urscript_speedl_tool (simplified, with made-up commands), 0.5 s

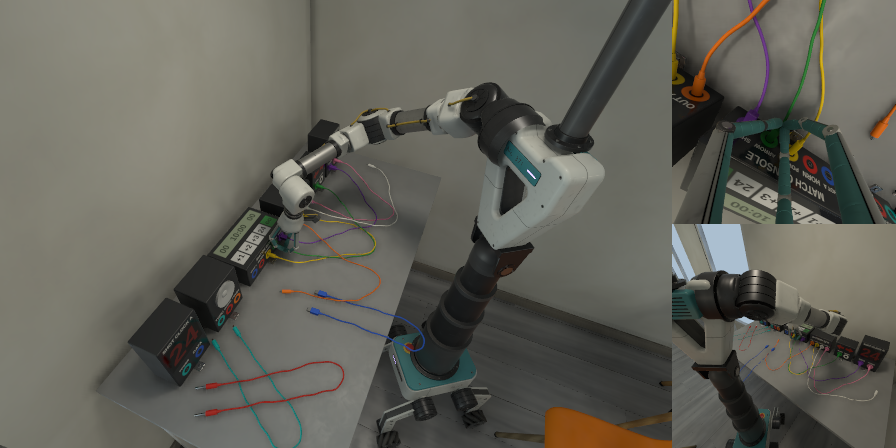R -141 989 806, -20 97 9, -30 3 -95, 0, tips 0 -9 198, 2 2 199, -3 3 196. Base. Camera 1029, 3 73 68, 100 -4 0

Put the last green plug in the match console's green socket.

speedl(in_tool([0.022, 0.004, 0.000, 0.00, 0.00, 0.00]), a=5)
rq_move(200)
set_thumb([0.000, -0.032, 0.023])
set_index([0.036, 0.020, 0.037])
set_middle([-0.037, 0.022, 0.034])
set_base([0.000, 0.000, 0.000])
